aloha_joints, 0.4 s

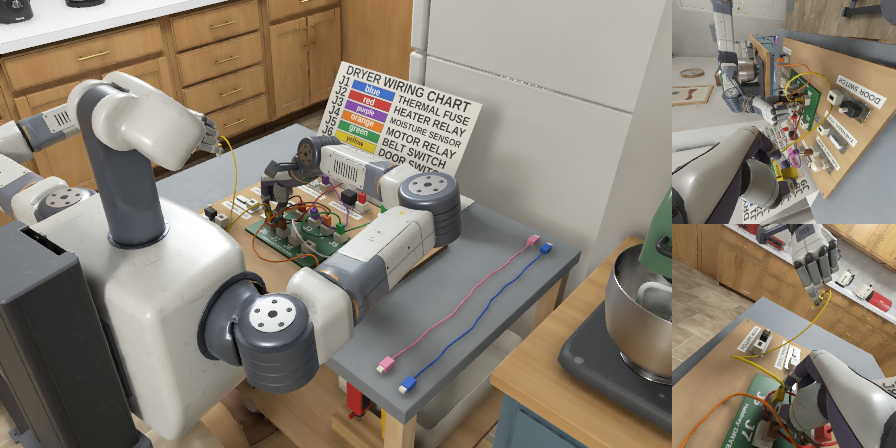R joints 95 7 -98 84 111 -43 -6, 481 179 55, -17 11 -98, 22 97 7, 2, tips 15 34 124, 16 58 126, 6 45 63, -10 43 56, -22 42 51. L joints 92 93 -83 110 132 -52 -110, 504 368 155, 76 -10 -64, 14 99 0, 4, tips 16 -34 124, 16 -61 126, 7 -45 65, -10 -43 58, -21 -41 53. Torso joints 601. Base. Camera -304 -610 789, 65 50 -57, 60 -80 -2
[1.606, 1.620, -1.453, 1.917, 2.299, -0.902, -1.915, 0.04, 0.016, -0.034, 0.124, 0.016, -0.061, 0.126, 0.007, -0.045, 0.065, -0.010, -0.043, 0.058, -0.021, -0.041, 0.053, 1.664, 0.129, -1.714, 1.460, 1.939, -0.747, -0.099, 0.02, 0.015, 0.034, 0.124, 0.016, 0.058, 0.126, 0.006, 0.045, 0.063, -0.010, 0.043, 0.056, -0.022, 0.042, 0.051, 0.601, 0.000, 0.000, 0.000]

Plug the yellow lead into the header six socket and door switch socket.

[1.607, 1.619, -1.452, 1.918, 2.298, -0.903, -1.912, 0.00, 0.016, -0.038, 0.123, 0.017, -0.055, 0.124, 0.007, -0.045, 0.064, -0.010, -0.043, 0.058, -0.021, -0.041, 0.052, 1.672, 0.093, -1.702, 1.406, 1.971, -0.831, -0.129, 0.11, 0.015, 0.028, 0.125, 0.015, 0.066, 0.126, 0.006, 0.044, 0.070, -0.010, 0.040, 0.063, -0.022, 0.039, 0.057, 0.601, 0.000, 0.000, 0.000]
